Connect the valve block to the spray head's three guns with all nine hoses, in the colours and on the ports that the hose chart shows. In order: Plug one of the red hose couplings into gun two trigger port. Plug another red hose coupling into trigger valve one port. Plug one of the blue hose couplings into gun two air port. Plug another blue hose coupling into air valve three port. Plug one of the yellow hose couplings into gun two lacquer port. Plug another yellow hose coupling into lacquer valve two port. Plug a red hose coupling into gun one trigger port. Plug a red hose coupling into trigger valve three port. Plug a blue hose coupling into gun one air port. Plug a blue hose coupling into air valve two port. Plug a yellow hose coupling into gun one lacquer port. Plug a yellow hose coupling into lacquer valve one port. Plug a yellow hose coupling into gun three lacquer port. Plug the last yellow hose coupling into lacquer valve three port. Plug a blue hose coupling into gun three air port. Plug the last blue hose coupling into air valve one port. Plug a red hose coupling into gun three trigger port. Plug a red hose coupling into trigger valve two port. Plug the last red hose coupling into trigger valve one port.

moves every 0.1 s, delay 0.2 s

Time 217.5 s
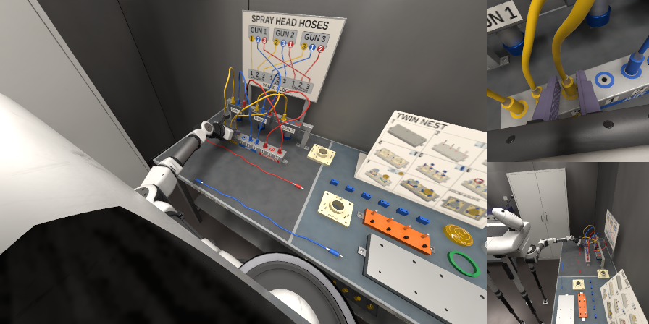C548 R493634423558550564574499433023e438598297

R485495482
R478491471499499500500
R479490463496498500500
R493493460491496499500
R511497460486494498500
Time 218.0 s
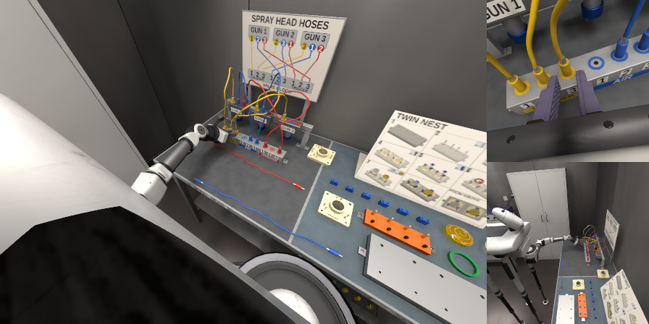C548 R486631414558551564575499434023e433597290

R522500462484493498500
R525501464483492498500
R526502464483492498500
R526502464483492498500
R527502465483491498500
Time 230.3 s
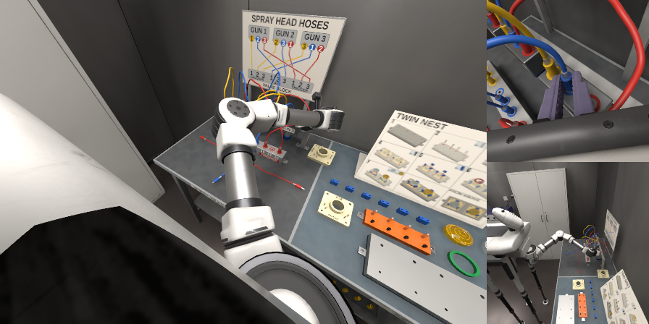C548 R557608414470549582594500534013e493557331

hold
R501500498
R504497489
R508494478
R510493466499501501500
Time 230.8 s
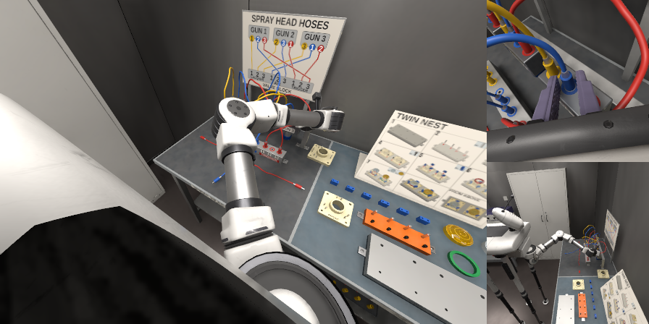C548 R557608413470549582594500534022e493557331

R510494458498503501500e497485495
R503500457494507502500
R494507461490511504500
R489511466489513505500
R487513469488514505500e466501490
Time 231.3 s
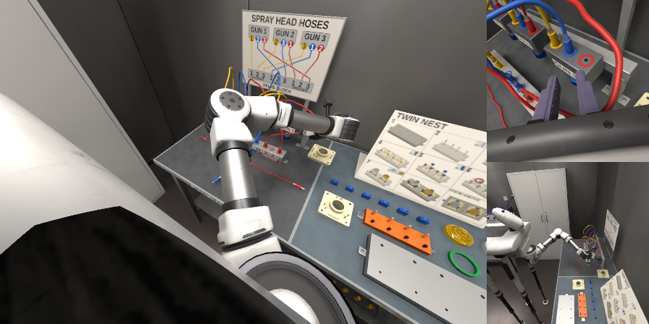C548 R559607391477554581597506524022e487550327

R485514471488514505500e463512491
R482514473488514504500
R479514475488513504500
R475514476487513505500
R472514478487513505500
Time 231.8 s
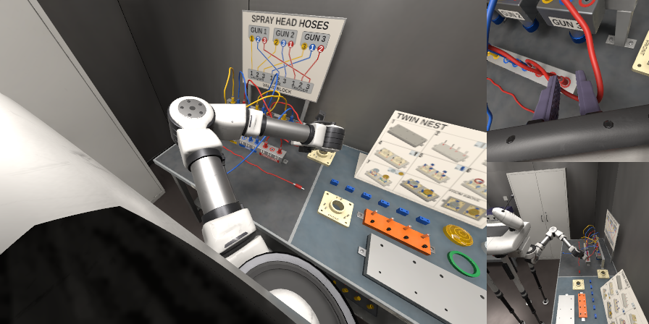C548 R552613378490567573599515499022e472553323

R468514479487512505500
R465514480486512506500
R462514482486512506500
R459514483486512506500
R457514485486511506500
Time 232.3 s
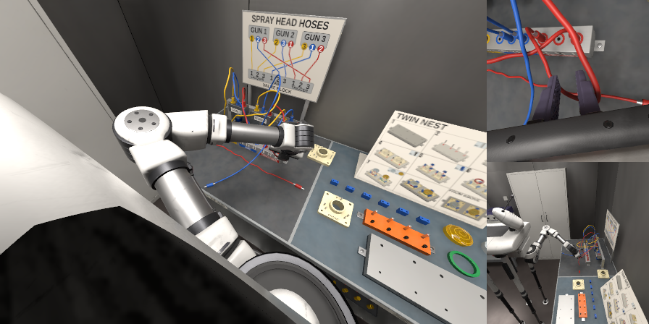C548 R535620367498582557593522472022e453551310

R455513485485511506500
R454513484485511506500
R452513483485511506500
R449514480484511507500
R446515475483511508500
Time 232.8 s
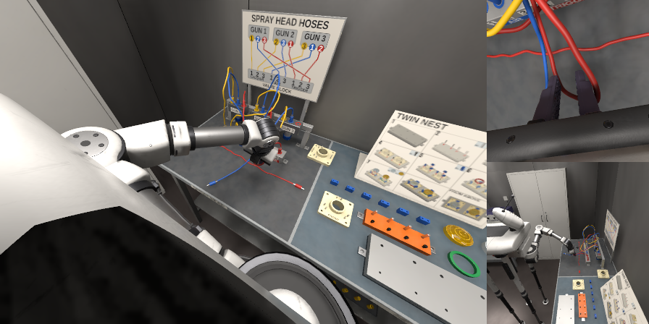C549 R513626361500593538583522448021e438551294

R444514472483512508500
R499498498500500500500 B500500500
R515492506506498497500
hold
hold
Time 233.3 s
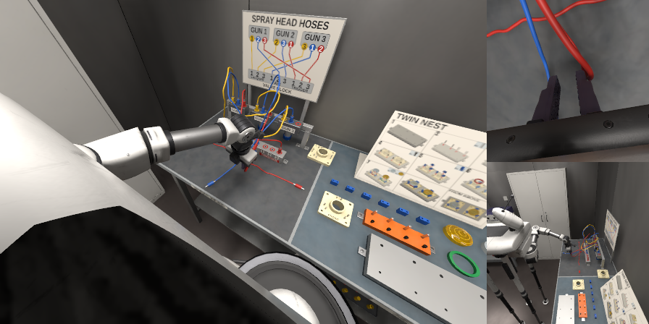C548 R501628361500596528576518438022e433552286

hold
hold
R500500501500500501497
hold
hold
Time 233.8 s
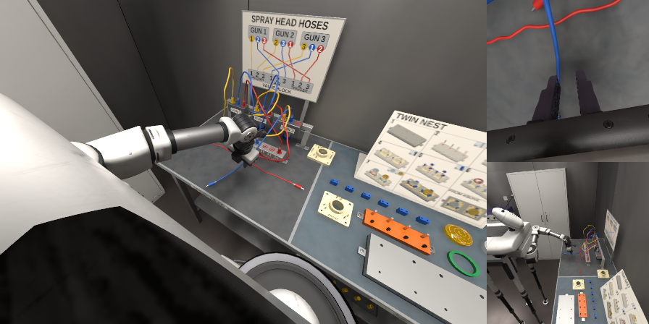C548 R500628360499596527575518437022e433552286

hold
hold
hold
hold
hold
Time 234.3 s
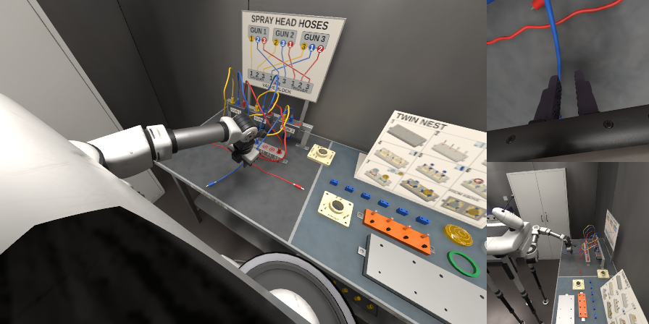C548 R499628361499596527575519437019e434552287

hold
hold
hold
hold
hold
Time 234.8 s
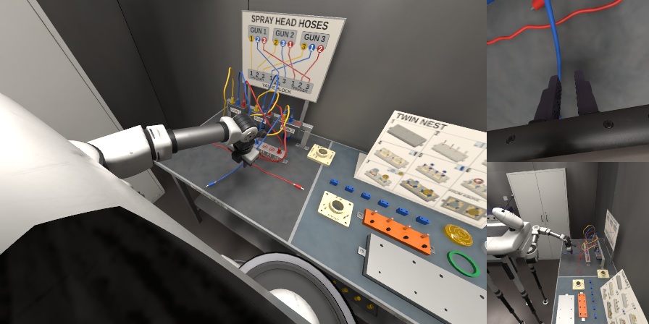C548 R499628361499596527575519437019e434552287

hold
R492501496497502502503
R483502492494504504500
R475502489490506506500
R470502487488507508500
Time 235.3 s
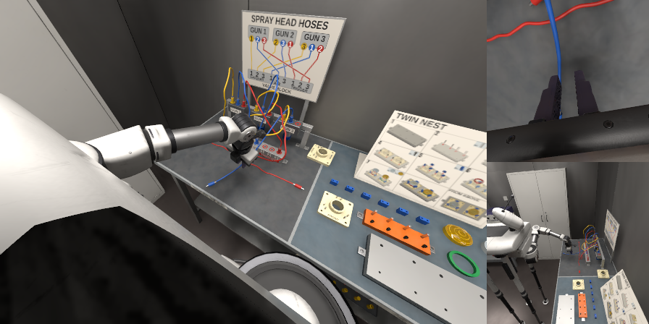C548 R496628359497597523573518434019e433551285

R466503485487507509500e498499496
R464503484487508510500e495509496
R464503485486508509500e496507497
R465502485486508509500e500499499
R465502485486508510500e502494500
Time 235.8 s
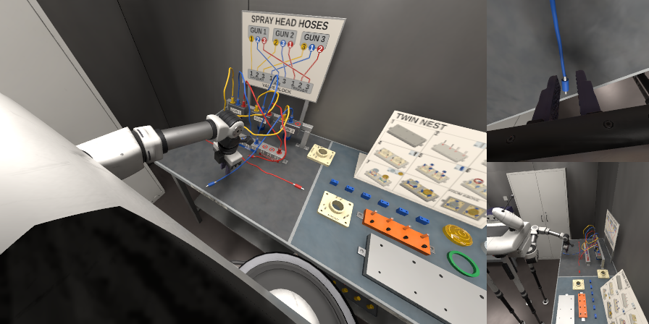C548 R480630352484599504561513422022e432551283

R466504485487508510500
R474513490488507509500
R484521495490506507500
R496524500
R503519503498501502500
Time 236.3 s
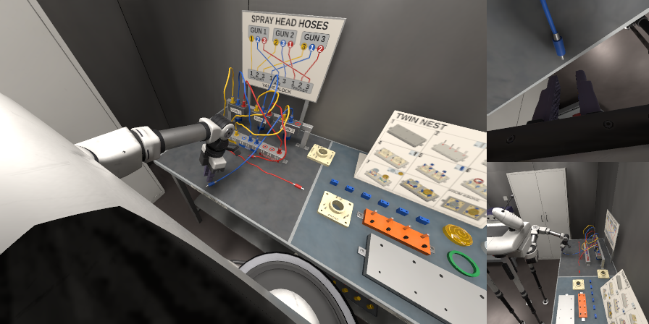C548 R464634345467593484548502412022e432550284

R504511502500500501500
hold
hold
hold
R502505504501500497500
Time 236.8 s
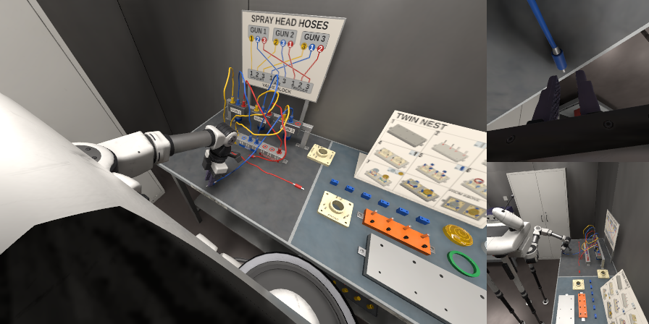C548 R464641346464592482547501412022e434554289

R505510507502501495500
R505513507502501495500
R504513505502501496500
R503513503
R502511501
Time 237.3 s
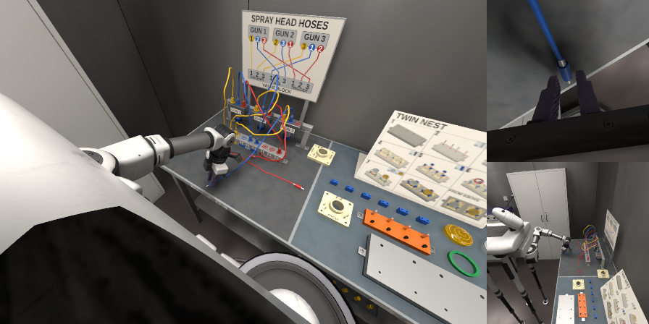C548 R466645348470594484546500411022e433557289

R501507500
hold
hold
R500500500500500500478
hold
hold
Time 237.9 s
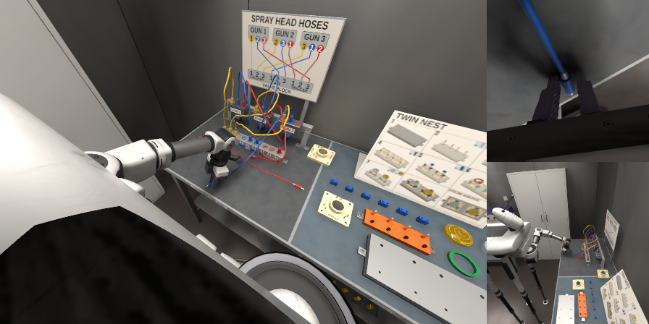C548 R466649349471595485545500411022e433560290

hold
hold
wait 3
R499488501500500499500
R498477503501500497500
R500474509504500492500
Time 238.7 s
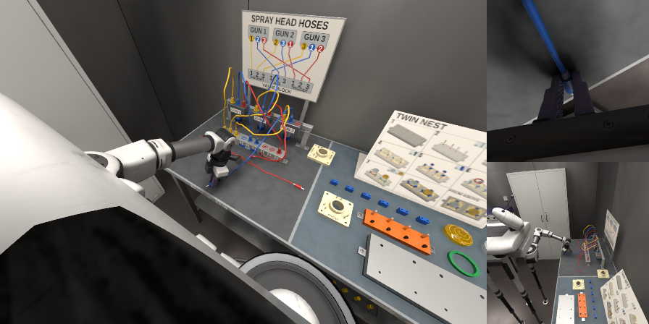C548 R466649349471595485545500411014e433560290

R502478516506500487500
R504484521507500484500
R505490523507500483500
R507494524508500483500
R508494525508500483500
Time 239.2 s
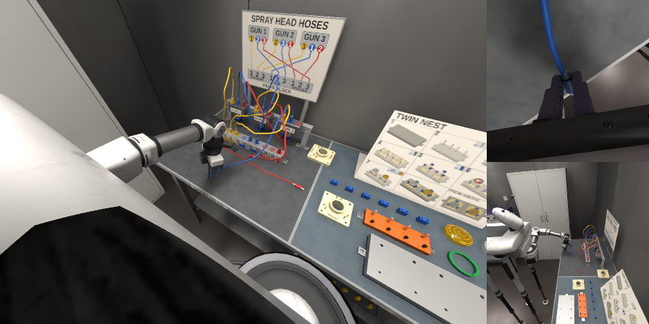C548 R467638355488599493545499411014e430559283

R509493526508500484500
R511493528508500484500
R513492529509500483500
R515492529509500483500
R515492529509500484500
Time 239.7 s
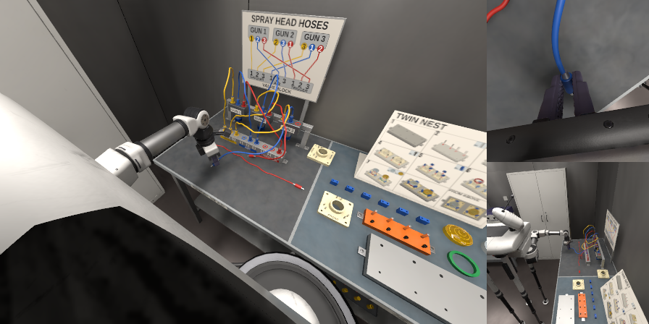C548 R472633370521597508544498410014e427572282

R515492529509500484500
R514493527509500484500
R512494526509499483500
R511495524509499483500
R510495522509499484500
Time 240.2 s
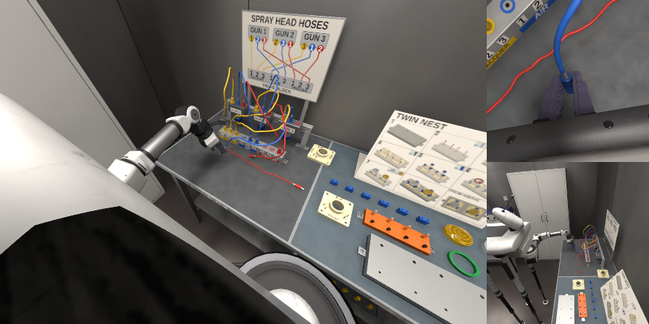C548 R479629384546586521544499410014e428582284

R509496521509499484500
R508496521509499484500
R509497521509499484500
R511497521509498484500
R516498523508498485500
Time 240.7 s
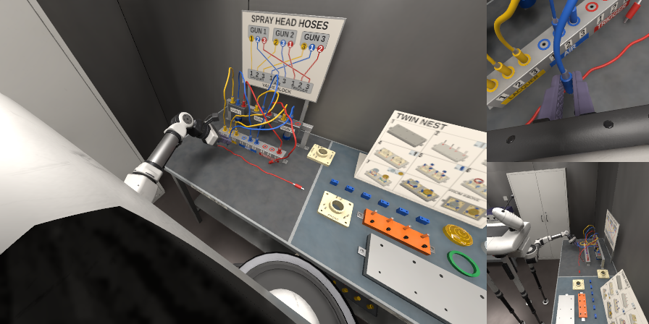C548 R484627396569564534545500411014e431598287

R521499525508499486500
R527502524505499491500
R530505521503499495500
R526504515
R519504511
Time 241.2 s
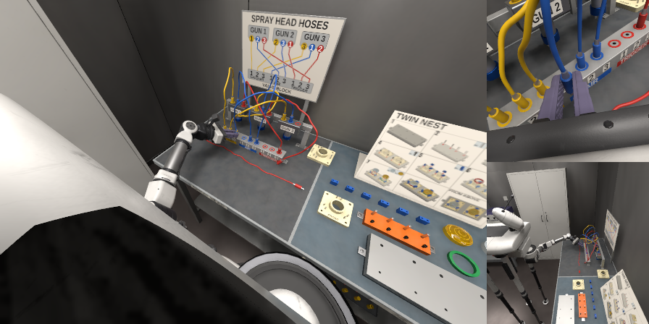C548 R494626408581539543546500411014e440610293

R510502506
R504501502
hold
hold
hold
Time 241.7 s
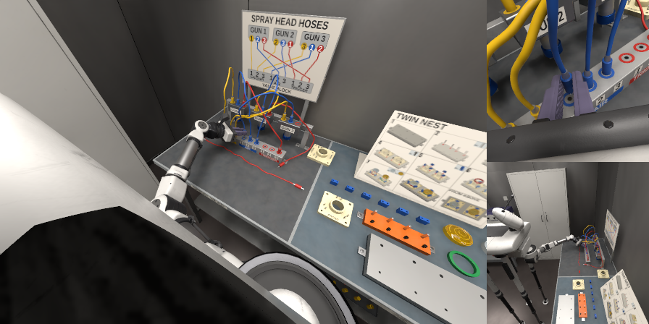C548 R502628414582537544547501412014e444612298

hold
hold
R499504503499500500500
R498508506
R498510505
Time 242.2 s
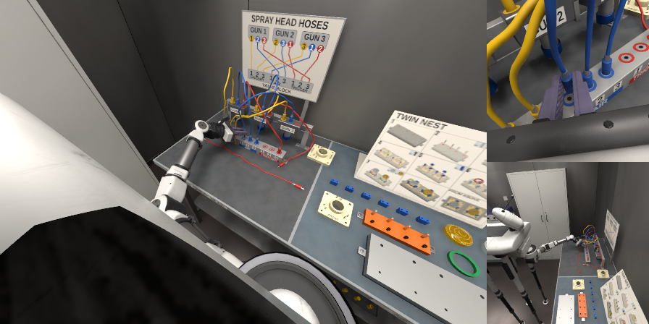C548 R502628414582537544547501412014e444612298

R499509502
R500508500
R500507500
R500506500
hold
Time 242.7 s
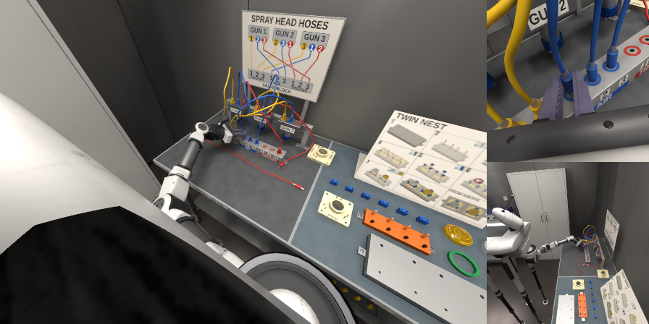C548 R502632415582537543547500412014e446613300

hold
hold
hold
R500506500
R500509500
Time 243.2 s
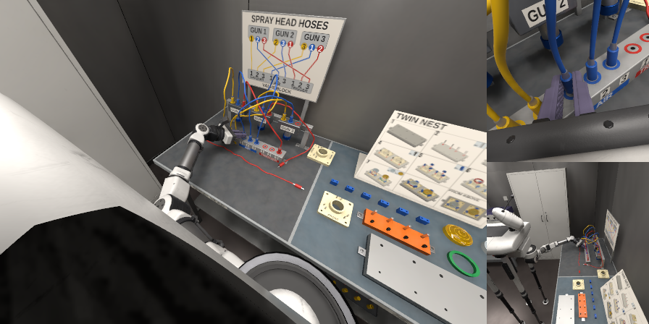C548 R502633415582537544547500412014e447614300

R500511500
R500514501
R501516501
R501517501
hold
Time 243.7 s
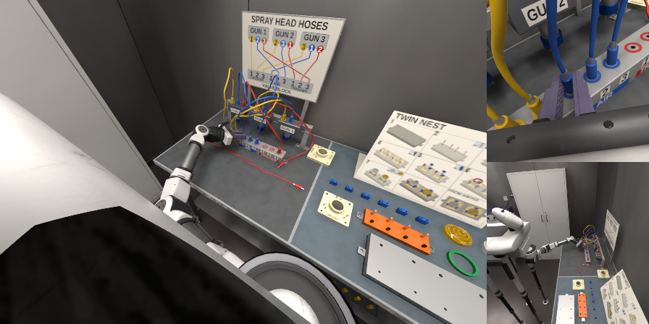C548 R502634416582536544547500412014e447615300

hold
R501506501
R501498501
R500496500
R500496500
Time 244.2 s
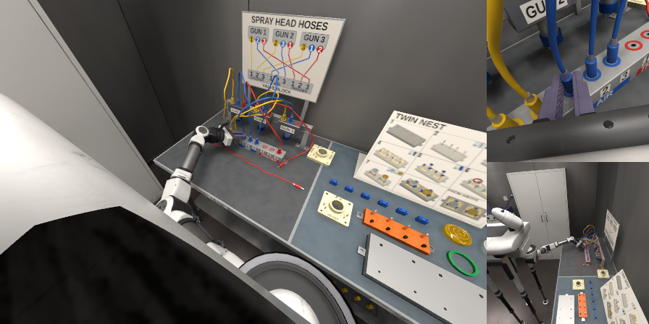C548 R502634416582537544547500412014e447614300

hold
hold
R500498500
R500500500501500499510
R500500500500500499509
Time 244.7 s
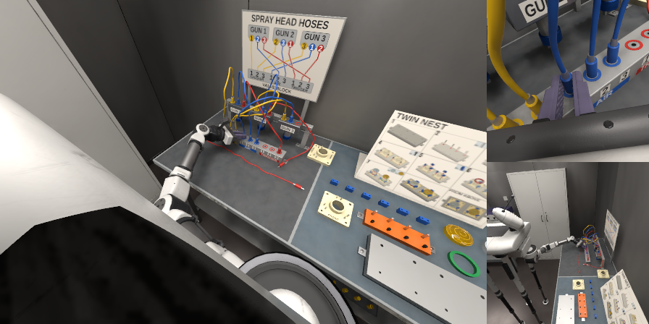C548 R502634415582539543547500412014e447613299

hold
hold
R498501499
R489498494
R479495487
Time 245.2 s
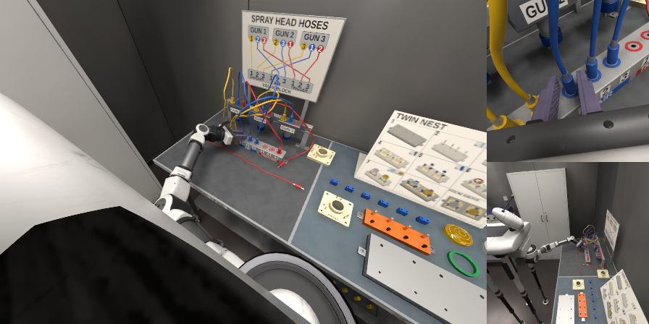C548 R502634415582538543547499412023e447614300

R472492478498499500500
R474491470496497500500
R497495464491494500500
R523501462486491500500
R537504462484490499500
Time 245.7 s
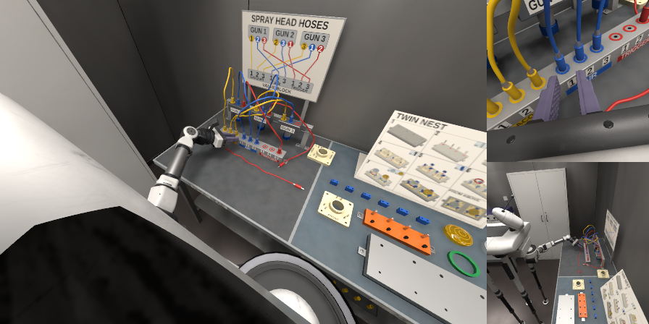C548 R492631403580541545551494414023e437614286

R539504464484490499500
R536504466484489500500e483471486
R533503469484489500500e485464493
R529502472484489500500
R526501475484490500500
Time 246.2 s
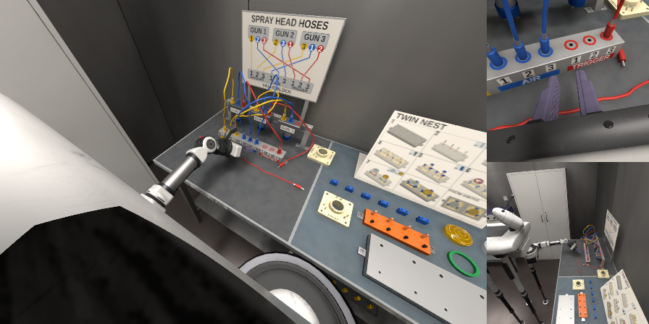C548 R510632385572552546566473430023e429606277

R524500477484490500500
R523500479484489500500
R521499481484489500500
R519499482483489501500
R517499483483489501500
